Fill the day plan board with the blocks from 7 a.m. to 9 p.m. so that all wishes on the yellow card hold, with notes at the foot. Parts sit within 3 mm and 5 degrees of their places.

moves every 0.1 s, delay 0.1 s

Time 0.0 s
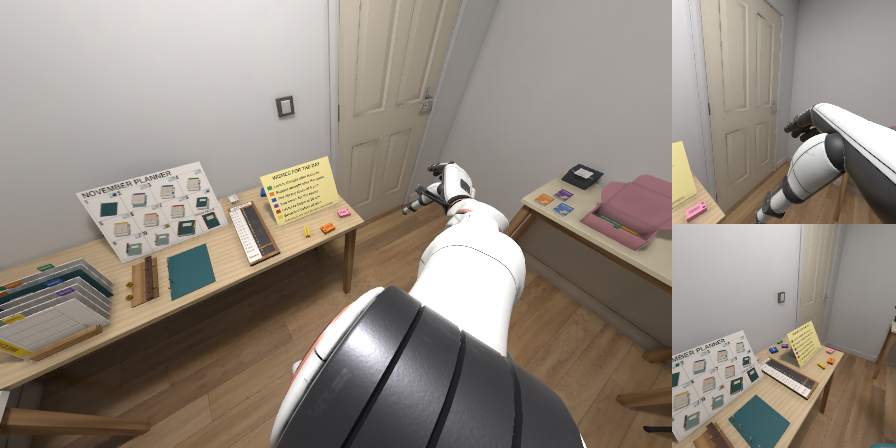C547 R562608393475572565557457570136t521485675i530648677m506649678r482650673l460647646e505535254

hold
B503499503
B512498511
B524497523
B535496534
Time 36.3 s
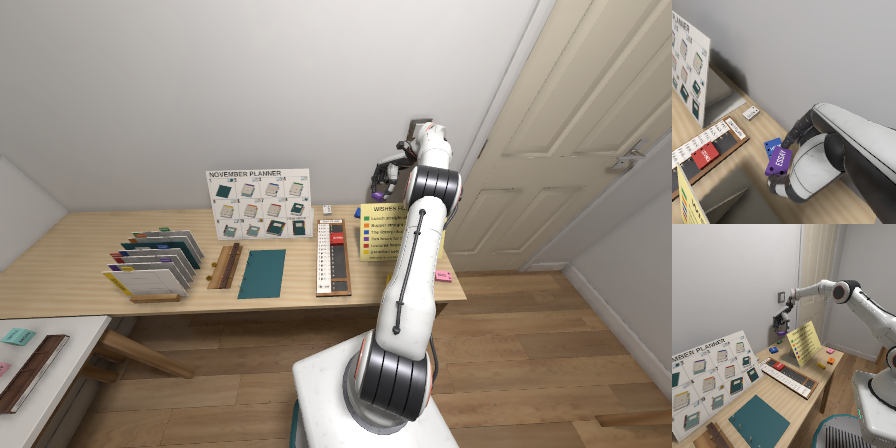C547 R540649444475587458462531587033t522529677i522604678m509564589r486561579l469559572e543570344

R475468492491523489500t500507499
R476472492493523489500t500506499i501494499m500500501l500500501
R476474491494524489500t500505499m500499501r500500501
R477479491495524490500i501495499m500499502r500500502l501499502
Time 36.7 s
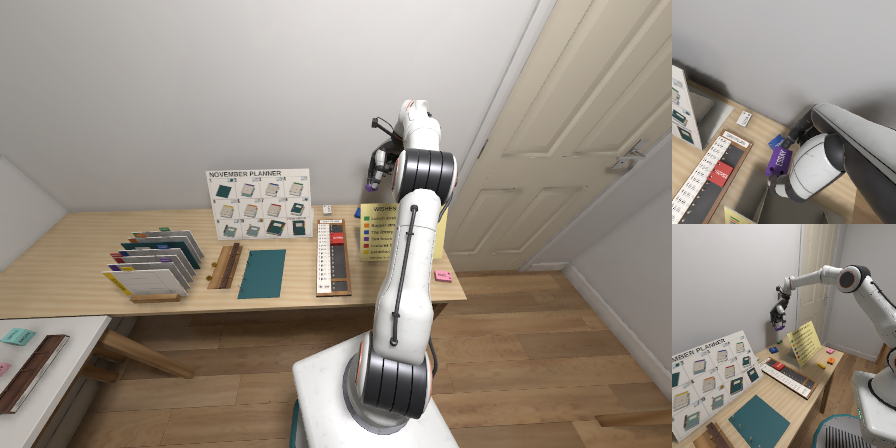C547 R530636441473586456499545589034t521529677i521604678m509564589r486561579l469559572e533557336

R477482491497524490500t501507499i501493499
R478486490499524490500t501510498i501490498r499500500l501500500
R478489489500523491500t501513498i501487498m500500499
R479492489501523491500r500501498l500501499
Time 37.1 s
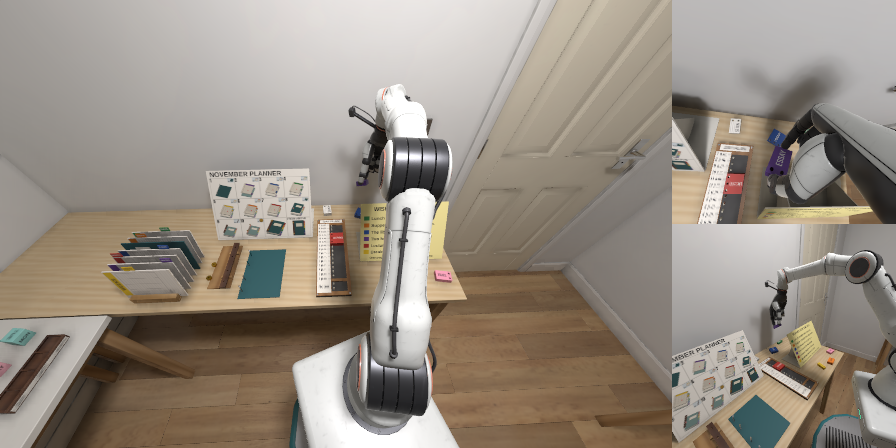C547 R520629438470588464538545581033t521529676i521603678m509563591r486561581l469559573e525549327

R480496489503523491500t501514498i502486498
R480499489504521492500m500501499
R481502488505520493500t501513498i502487498
R482506488506520493500t501511498i501489498
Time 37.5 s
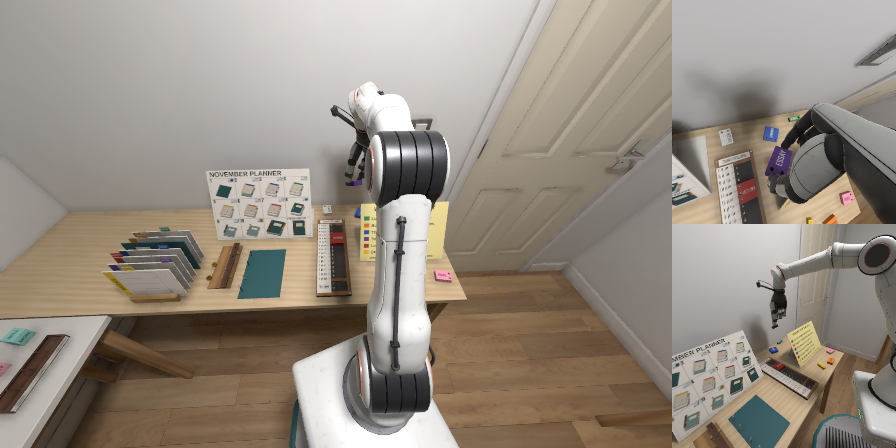C547 R512628434470593480567536565033t521529676i522603678m509564589r486561580l469559573e519543318

R482509488507519493500t501510499i501490498
R483512488508518493500
R484515489509517494500
R486519489510516495500
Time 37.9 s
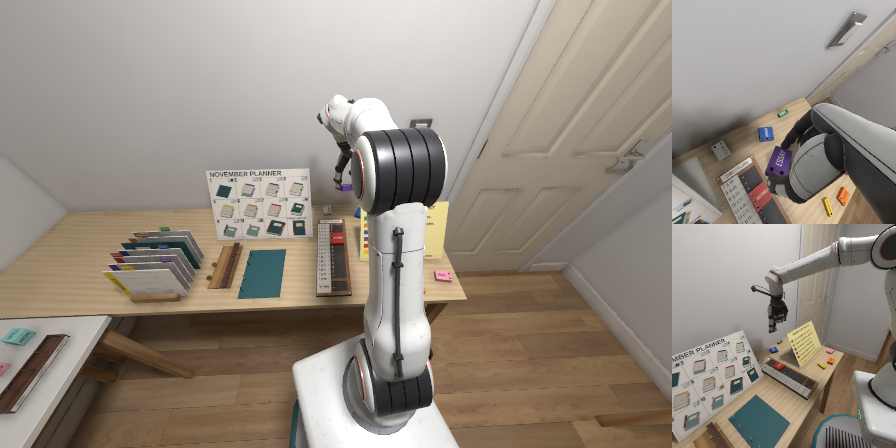C547 R504633430476597499586521546033t521529677i522603678m509564589r486561580l469559573e514540312

R487522489510515495500
R488526488511515495500
R489529488511514496500i500491499
R491533489511512497500
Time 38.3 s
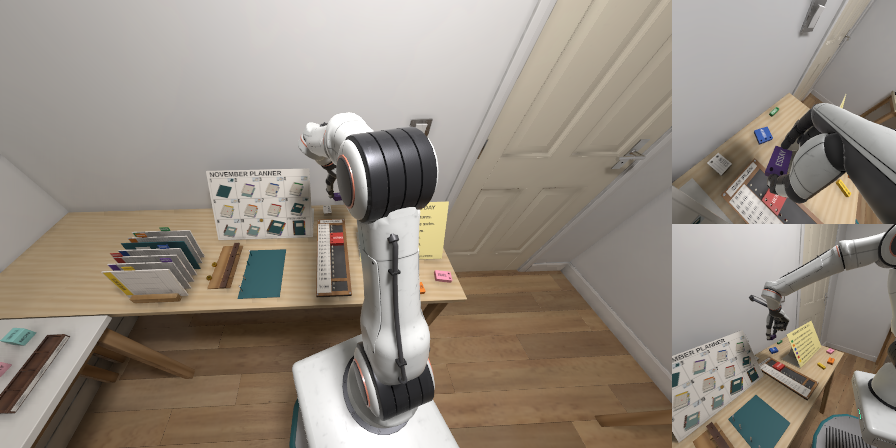C547 R499643427485597520596509527033t521529677i522603678m509564589r486561580l469559573e509540310

R493537490511511498500t500510499
R495541491511510498500t500508499i501492499
R497544491510509498500t500506499i501493499
R498544493508508499500t500505499i501495499m500499501r499499501
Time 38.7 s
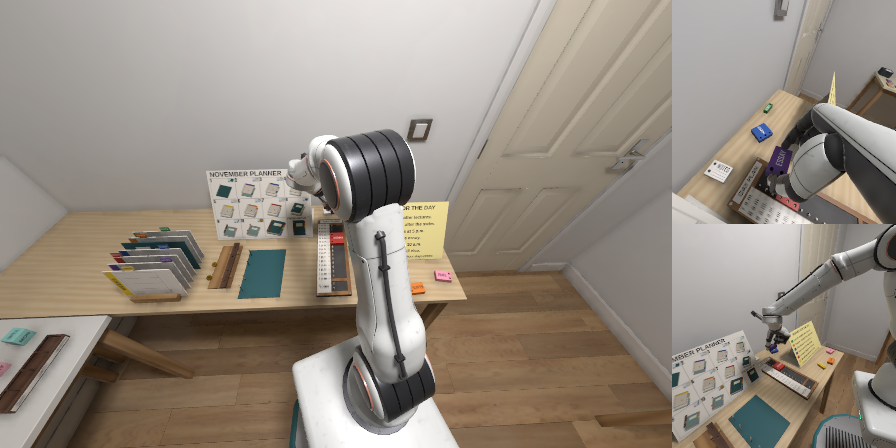C547 R497660424493592538599502513033t521529677i521604678m509564589r486561580l469559573e503544315

R500540495506506500500t500504499i500496499m500499503r500499502l501499502
R501535496503504499500m500499505r500498503l501498503
R502527497499502499500t501507499i501493499
R501517499t501511498i502488498m500500501l501500500
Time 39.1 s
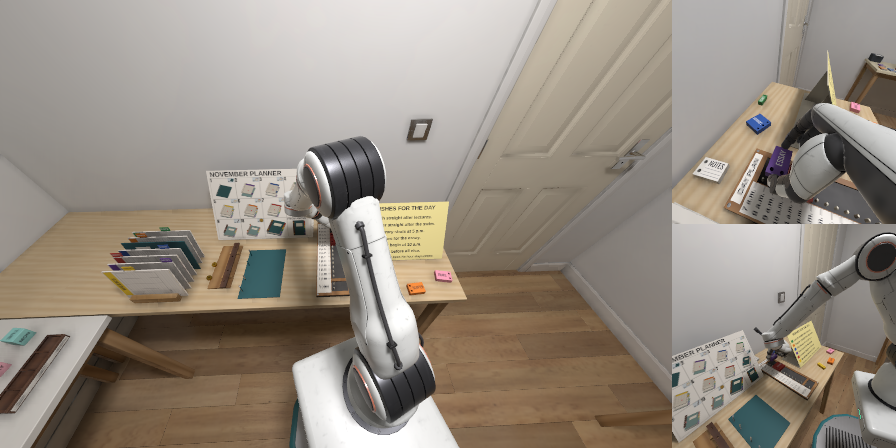C547 R497677423498590544600500504034t521529677i521604678m509563593r486560582l469558575e498550323

R501506499499500500500t501514498i502485498m500500497r499501498
R501500499l500501498
Rt501514498m500501497r500501497l500501498
Rt501513498i501488498m500501498r500501498
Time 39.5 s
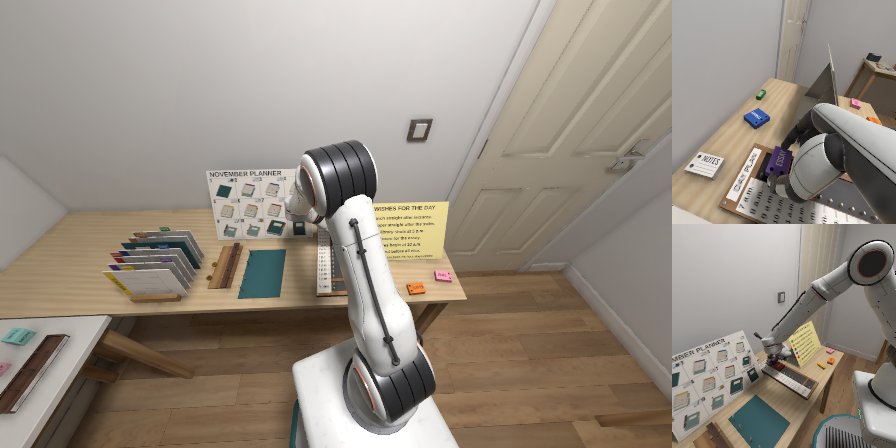C547 R497680423498590543600500504033t521529677i522603678m509563591r485560581l469559573e498551324

R499500500t501510498i501491498
R498502500499500499500t501508499i501493499
R498503500t501507499i501494499
R499504499t500508499i501492499
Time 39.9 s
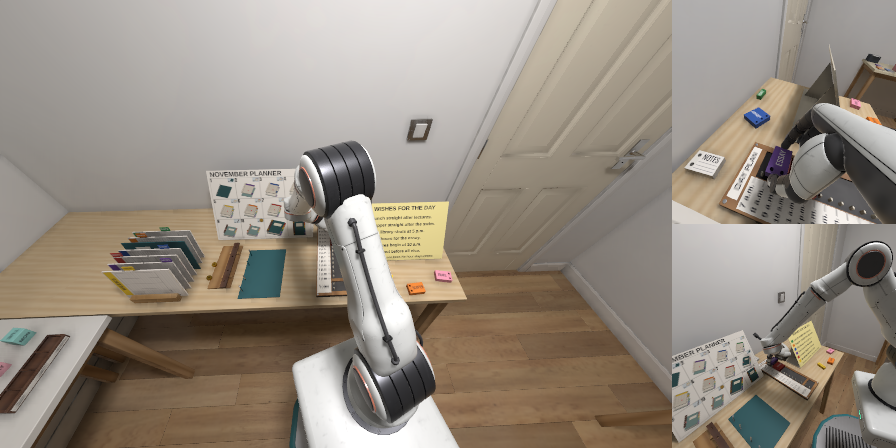C547 R496681423499591542600499504034t521529677i522604678m509564589r486561580l469559573e497552325

R501504498t500509499i501491499
R501503498t500510498i501490498
R501502498
R500503498t501509499
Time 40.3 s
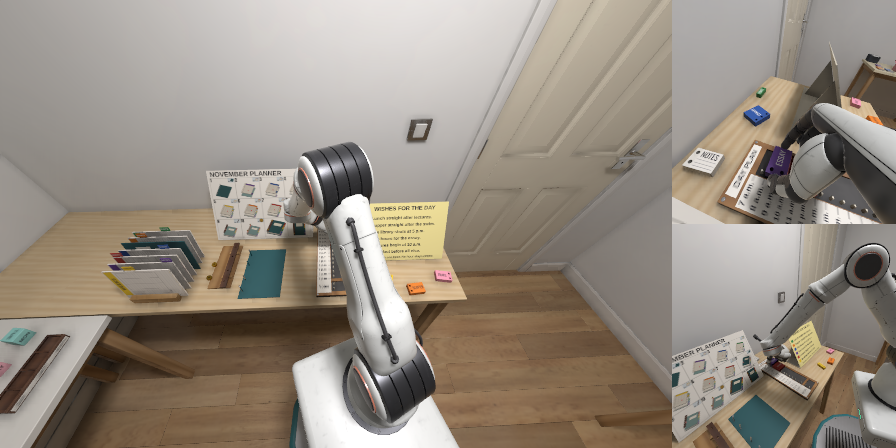C547 R496683422499591542600499504033t521529676i522603678m509564589r486561580l469559573e496553326

R500504499t501511498i501490498
R501504499t501514498i501487498
R501503499t501515498i501486498
R501503499t501515498
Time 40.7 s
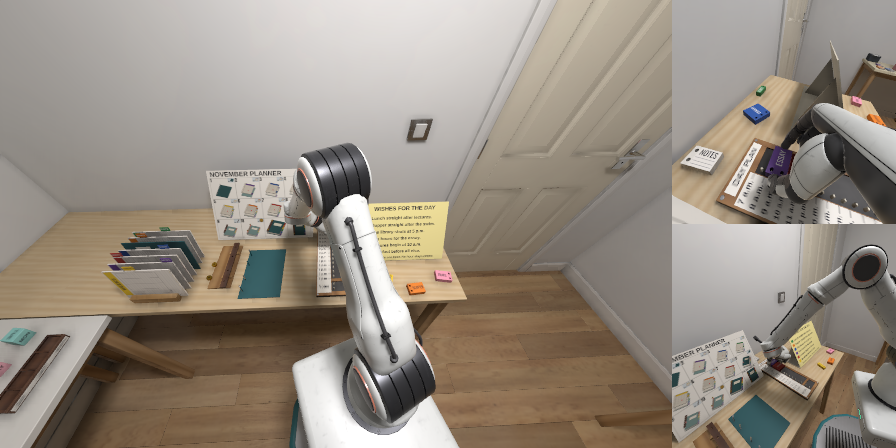C547 R496685422499591542600499504033t521529676i521603678m509564589r486561580l469559573e496553327

hold
Rt501512498i501488498r500501499
Rt501510498i501491498
Rt501508499i501492499
Rt500507499i501493499
Rt500504500i500497500
R501499500499500500500t500501500i500499500
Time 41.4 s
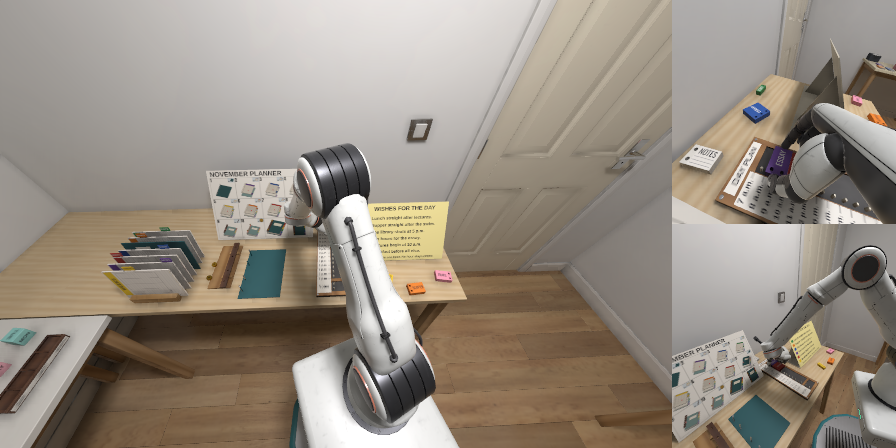C547 R496686422499591542600499504034t521529677i521604678m509564589r486561580l469559573e496554327

R501499500498500500500t500499500i500501500
Rt500499500i500501500
R499492500499500499500t500498500i500502500
R498481500t500497500i500503500
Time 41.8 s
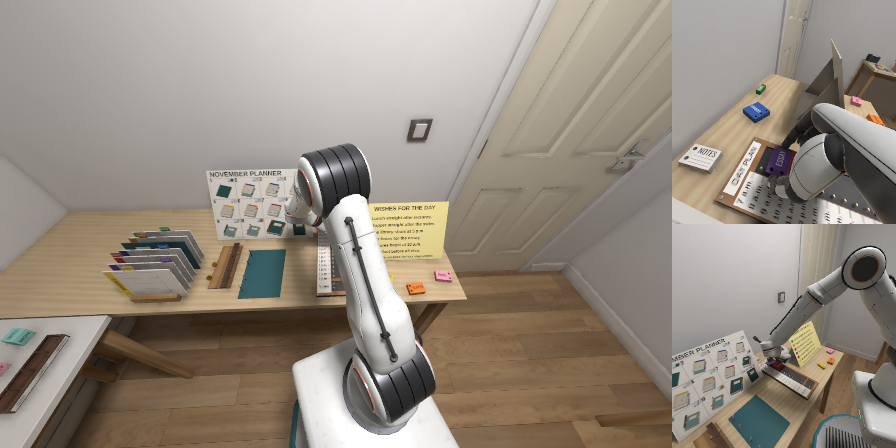C547 R496685422499592540600499504036t521527677i521605678m509564589r486561580l469559573e496553327

R495468503t500492500i500508500m500499506r500497504l501498503
R491459507t500488500i500512500m500499508r500498504l501496505
R490452514t500486500i500513500m500500508r500497509l501498507
R494450521t500491500m500500508r500500506l500499504
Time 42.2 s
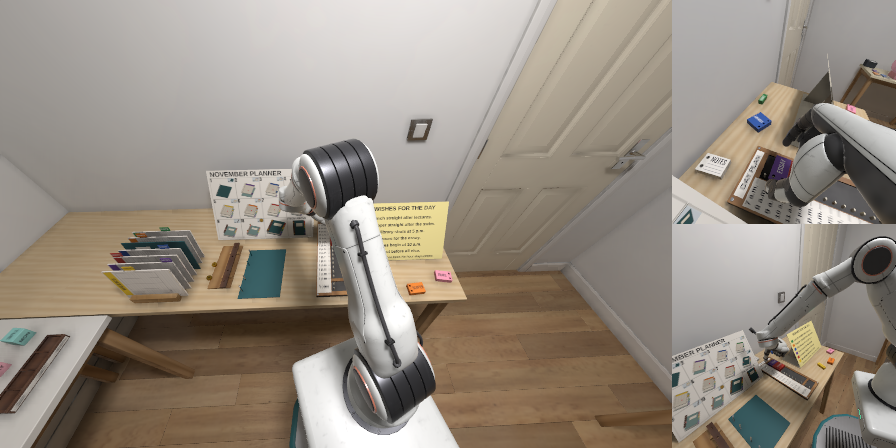C547 R493668425500592540600498504054t521515677i521618678m509563597r486559585l469556577e498549321

R505453530500499501500m500499507r500499504l501500503
R519463537m500499506r500500503l501500502
R534475539r500500503l501500502
R544487537500500500500r500500503l500500503
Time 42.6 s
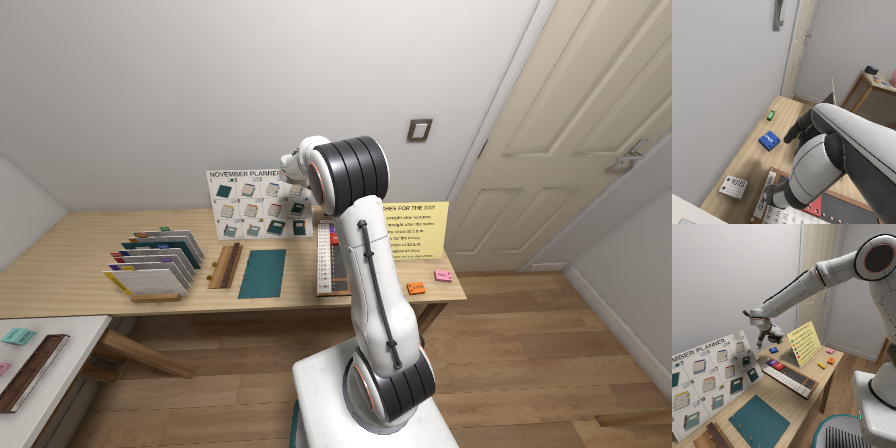C547 R499652440499592539600499505060t521511677i521621678m509562605r486558590l470556581e503549323

R550498533r500500503
R553505530501499500500r500499502l500500503
R554511525r500499502
R555515522
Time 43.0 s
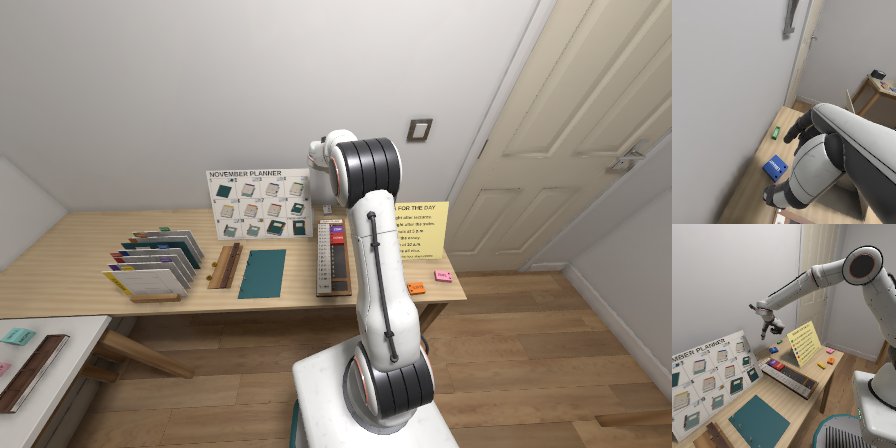C547 R521654454498593538600500506060t521511677i521622678m509562605r486557594l469556585e510553331

R554520519
R553524517501500500500
R551527514
R549530512
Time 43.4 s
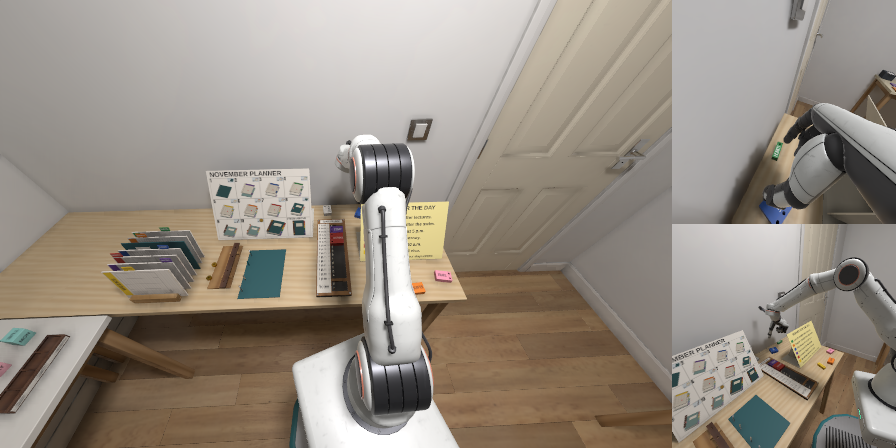C547 R544664462497593538600500507060t521511677i521622678m509562605r486557594l469556585e518559339

R543531508
R533530505502500500500
R523528503
R514525501
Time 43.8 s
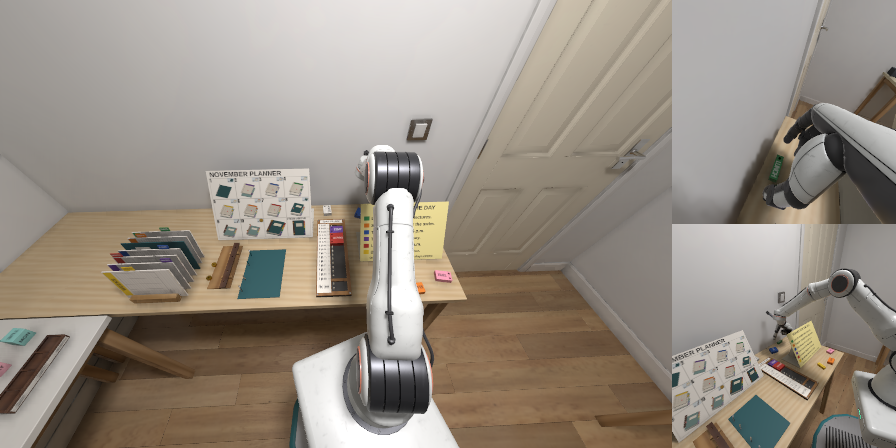C547 R559677466497592538600501507060t521511677i521622678m509562605r486557594l469556585e525566345

R506517500
R502507499
hold
hold
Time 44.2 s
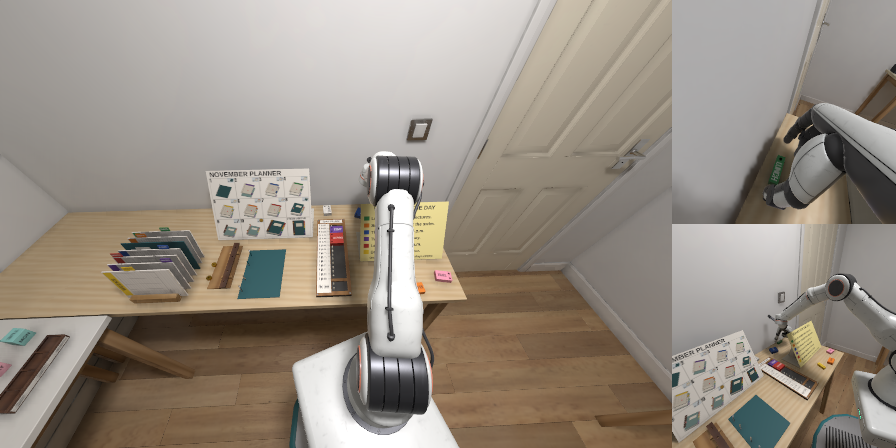C547 R560681466497592539600500507060t521511677i521622678m509562605r486557594l469556585e526568347

hold
hold
hold
R499499498
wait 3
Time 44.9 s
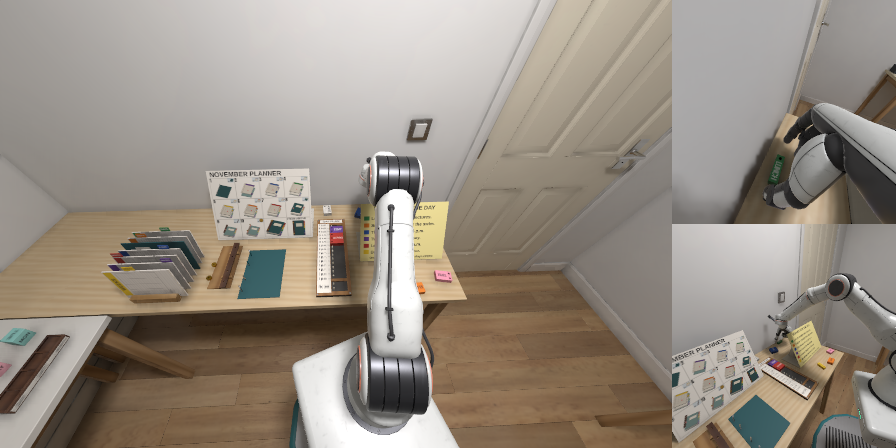C547 R560681466497592539600500507060t521511677i521622678m509562605r486557594l469556585e525568346

R500504499t500502500i500498500
R499510499t500508500i500493500
R498512500500499500500t500511500i500489500
R498509500t500511500i500489500
R499507499t500510500i500488500
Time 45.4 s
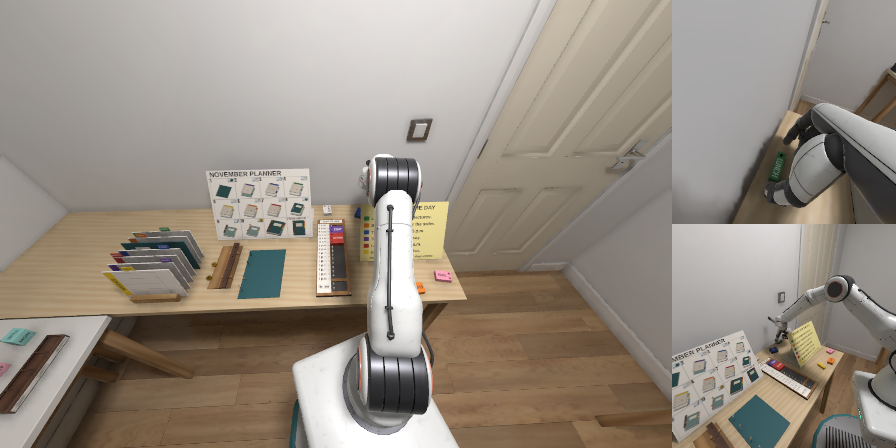C547 R560685466497592539600500508047t521519677i521613678m509562605r486557594l469556585e525571348

R500506499t500509500i500494500
R500504499t500502500i500494500
R500502499t500503500
Rt500504499i501493499r500500499l501500499
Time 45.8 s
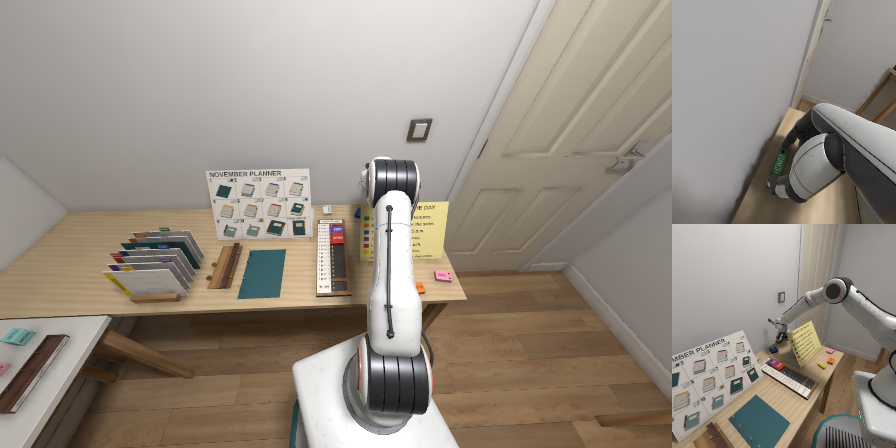C547 R560688466497592539600500508035t521527677i521605678m509562605r486557594l469556585e525572349

Rt501515497i502485497m500500496r500500496l501500496
Rt502522495i503478495
Rt502518496i502482496m500500495r500500496l501501496
Rt501516498m500500495r500500496l501501496
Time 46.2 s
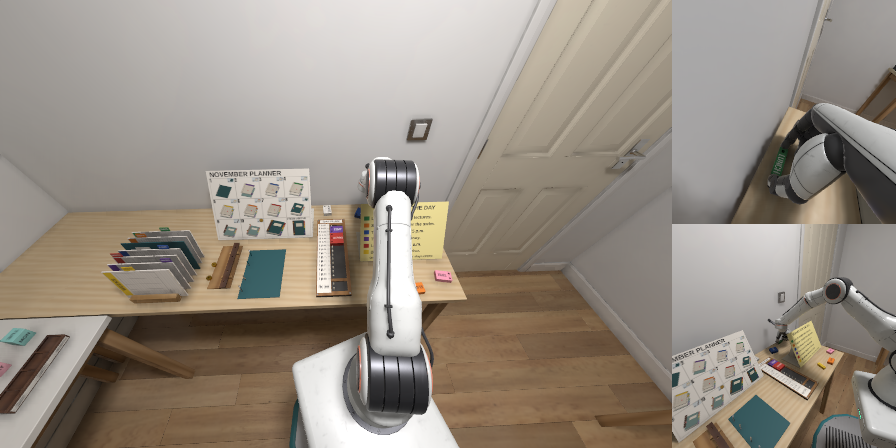C547 R560689466497592539600500508032t521529676i522602678m509562601r486557590l470556581e525572349

Rt501514498i501484497r500500496
R500497499t500513498i501486497m500500496r500501496l500501497
R499487498501500500500t501512498i501488498m500500496r499501496l500501497
R497474497502499500500t501511498i502489498m500500496r499501496l500501497
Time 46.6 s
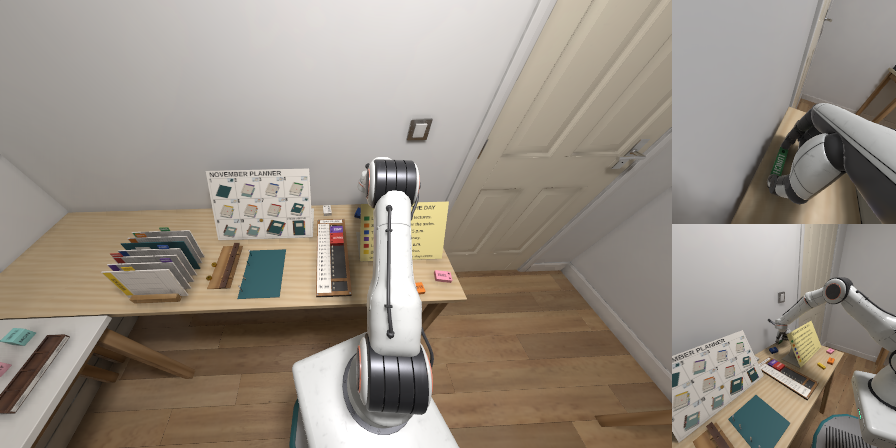C547 R560688466497592539600500508033t521528676i521602678m509562596r486557585l470557577e525571348

R494461494503495499500t501510499i502490499m500500496r499501496l500501497
R492456490502491498500i501491499m500501496l500501497
R488451486502485497500i501490499r500502498
R483449482502480496500m500501498r500502498
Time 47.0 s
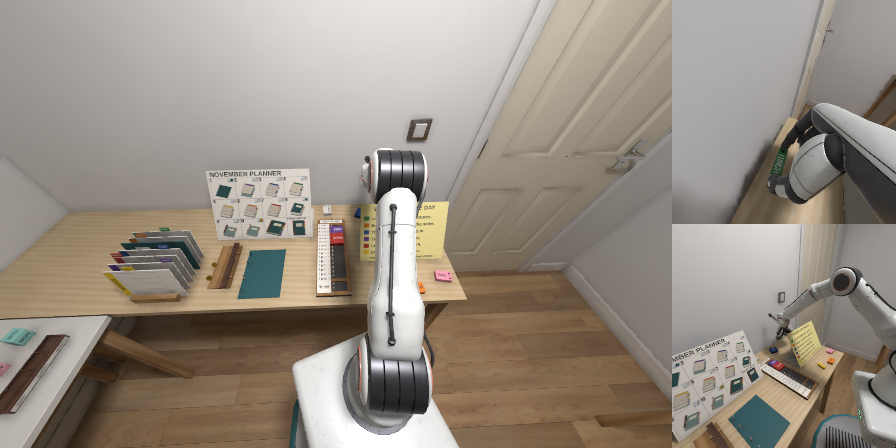C547 R557671463495590542598497518033t522528677i522603678m509563590r486558581l469559573e525557337

R480450478502476496500t500507499i500492499m500501499l500501499
R477453475502474496500t500506499i500494499r499502499
R474456472502472495500t500504499i500495499m500500502r500501501l501499501
R471459470503471494500t500503499i500496499m500499504r500500503l501498503
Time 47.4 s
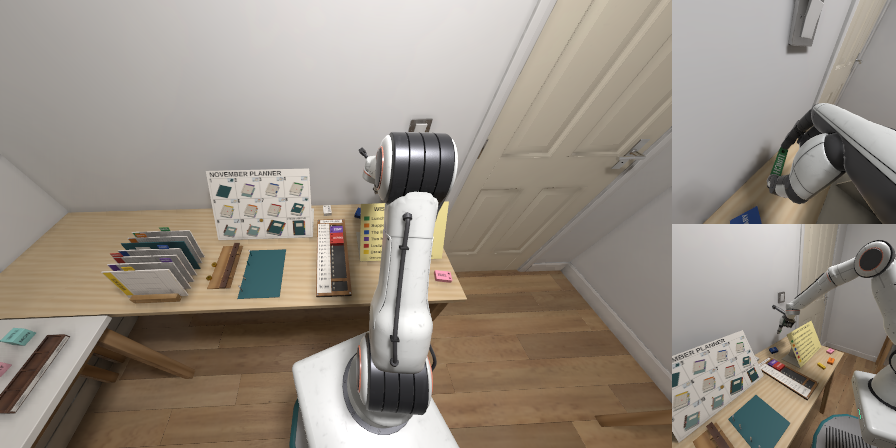C547 R547650454487590542585489551034t521528677i521603678m509564589r486560580l469560572e525541316

R468464468503469493500t500503500i500497500m500498506r500499505l501498504
R467470467502469493500t501507499i501495499r500499504l501499504
R465475465501468492500t501511499i502491499m500500501r500500501l501500501
R464479464501467492500t501509499m500501497r500501497l500501498
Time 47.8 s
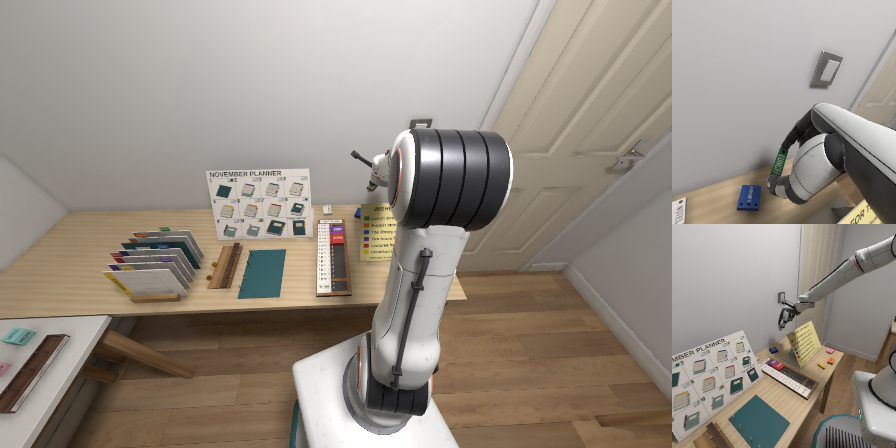C547 R533634440480590538552477582033t521528677i521603678m509562595r486559585l469557577e524534295

R463486464501467492500m500501496l500501497
R463491464501467491500t500507499i500492498m500501496r500501496l500501497
R463494465500467491500t500506499i500493499
R463497465499466491500t500505499i500494499m500500499r500500499l501500500
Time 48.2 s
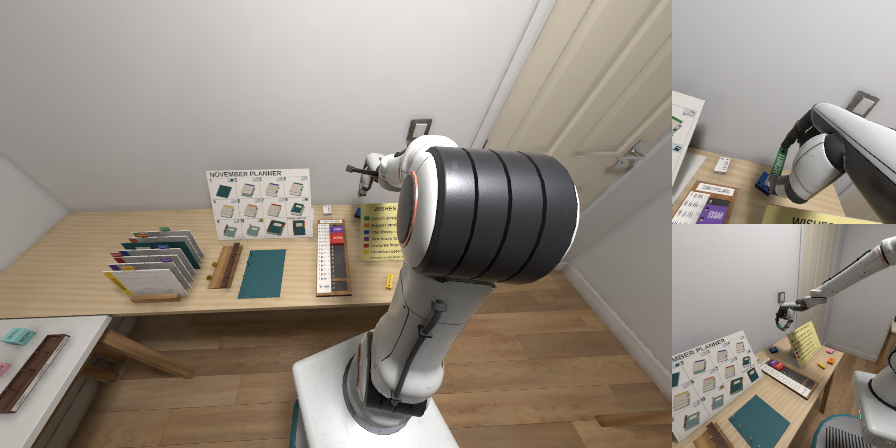C547 R517628424478593530504470595034t522528677i521602678m509564591r486560581l469559573e523531281

R463502467498466492500t500507499i501493499m500500501r499500501
R464504468497465492500t500508499r499500500
R466508469496465492500t500509499i501492499m500500499
R466511470496465492500l500501499
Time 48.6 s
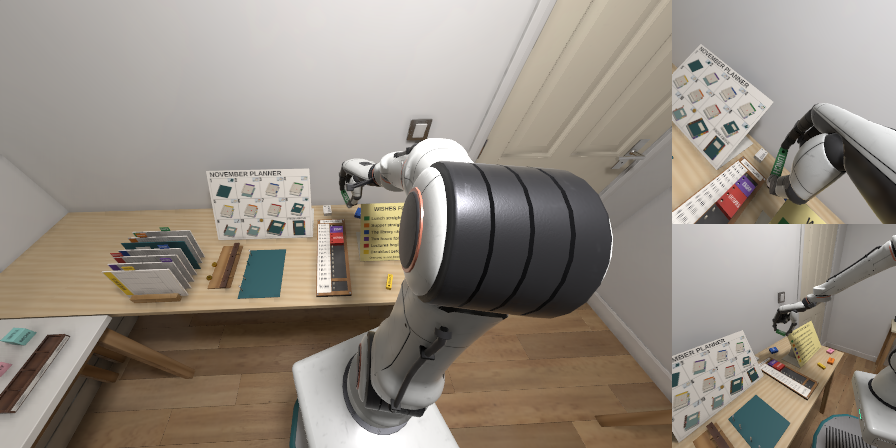C547 R501629409481597518453475585034t521528676i521602678m509564591r485560581l469559574e523531280

R466515471495464493500r500501498
R469517474495465494500t501507499
R471520475494465494500
R471523475493464494500t501506499i501493499r500500501
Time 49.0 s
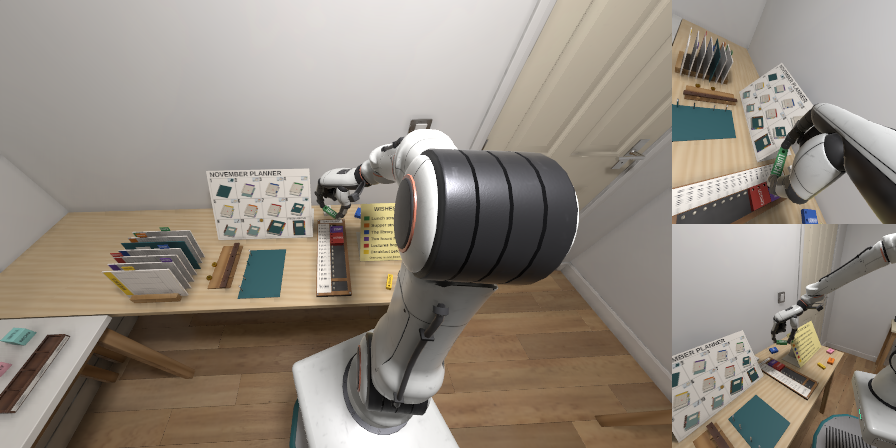C547 R488636395488599504415488551034t521528676i521603678m509563589r486561580l469560572e523532289

R472526477492464495500t500506499m500500501l501499501
R473528479492465495500i501494499m500500502
R475529480491465495500t500507499i501493499l501499501
R475532481491465496500t500508499
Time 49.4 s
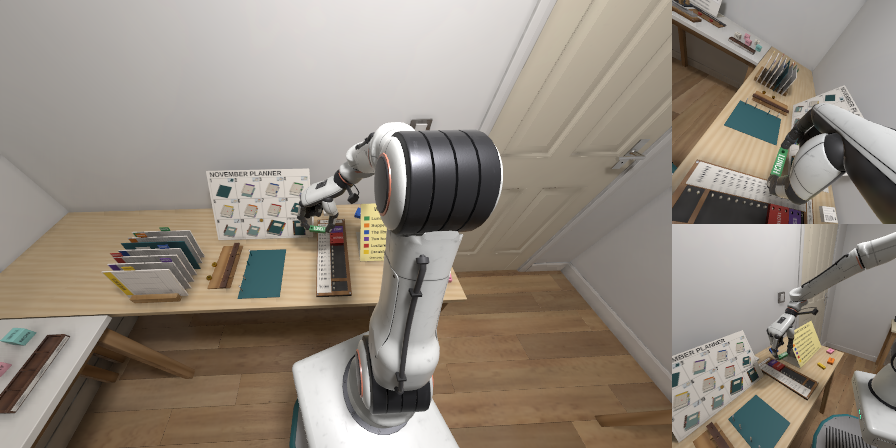C547 R477648384500600490400500500034t521528676i521603678m509563591r486561581l469559573e518538307

R477535482491466496500t500509499i500492499m500500499r500500499
R478537482491466495500i501492499l500501499
R480540484490467495500t501508499m500500498
R482542486490468495500t500506499
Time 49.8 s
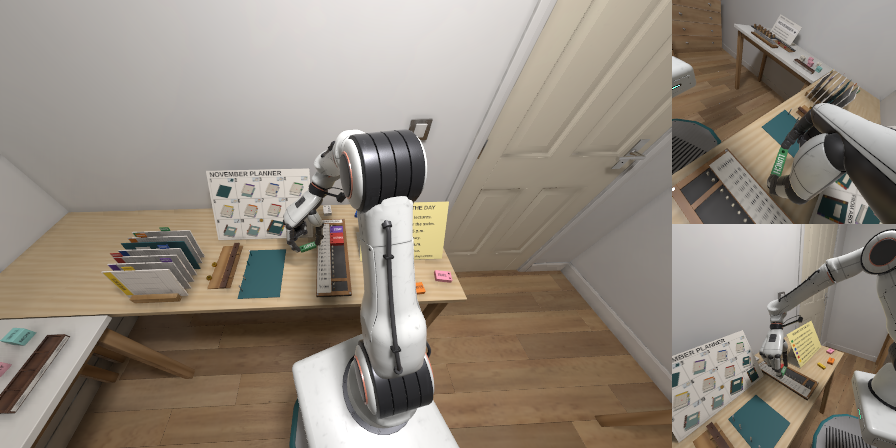C547 R468663376516597482413505450034t521528676i521603678m509563590r486561580l469559573e506549326

R487540489491473496500i500493499m500500501l501500500
R490536491493480497500t500505500i500494499r500500501l501499501
R494531494495489498500m500500502l501499502
R497524496496496498500m500500502r500499502
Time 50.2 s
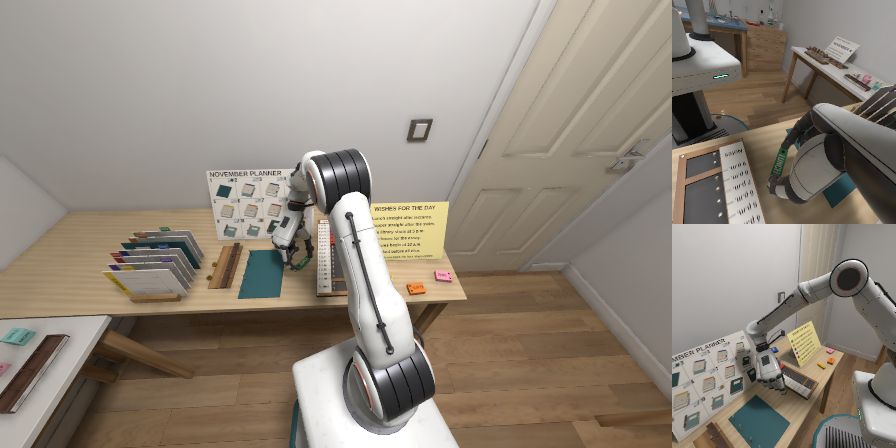C547 R463680371530593478438501422034t521527677i521602678m509563591r486561581l469559573e495564338

R500512498t501505499i501496499m500499502r500499502l501499502
R500503500t501504499i501497499m500499503r500499503l501499502
Rt501503499m500499504r500499503l501499503
Rt500506499i500494499r500499503
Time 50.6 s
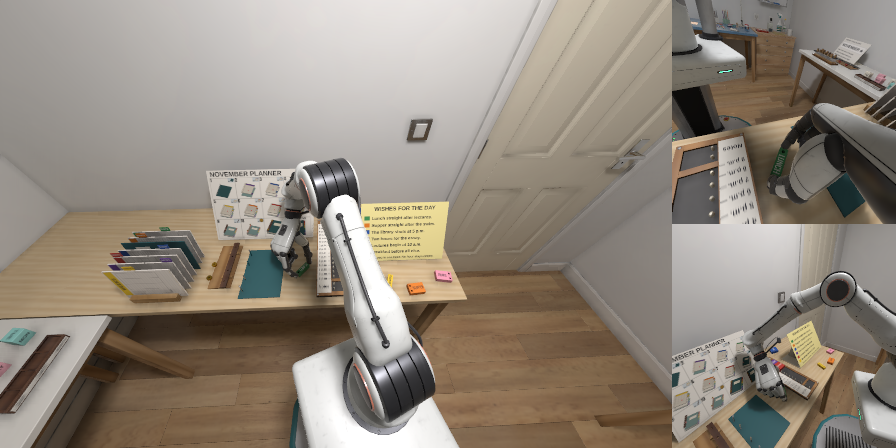C547 R463685371531592476439500421034t521527677i521603678m509562594r486559584l469557576e493567340

R501499499t501511499i501490499m500500501r500500501
Rt501517497i502484497m500501498r500501498l500501499
R501501499t501518497i502483497m500501496r500501496l500501497
R501505500500499500500t501515498i502484497m500500496
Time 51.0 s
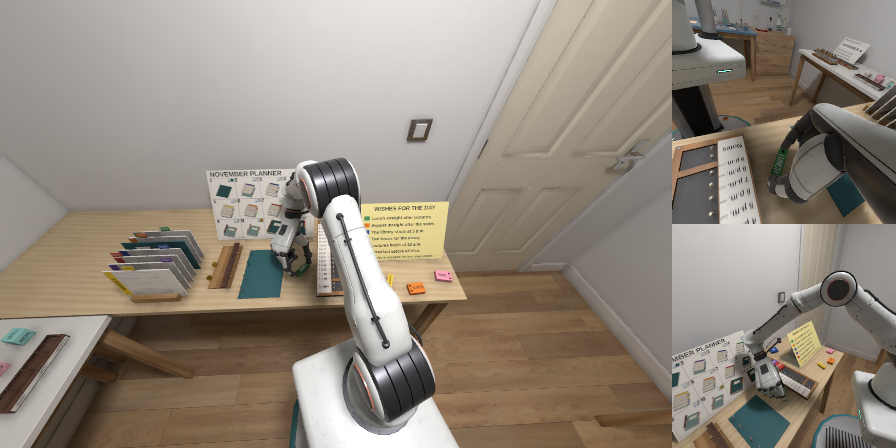C547 R463685371531592476439500421033t522529676i521602678m509563594r486560584l469558576e494567340

R500508500t500512498i501486497m500501496r499501496l500501497
R500507499t500511498i501488498
R500505499t500509499i501490499m500501498r499501498l500501498
R500503499i501491499
